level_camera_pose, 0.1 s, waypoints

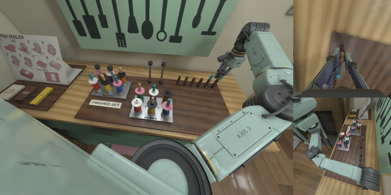R 460 404 481, 0 100 -1, 9 -1 -100, 12. Base. Head 26 52. Camera 514, 0 79 62, 100 0 0
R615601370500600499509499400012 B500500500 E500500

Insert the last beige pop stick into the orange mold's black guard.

R615591370500600500509500400000 E499500
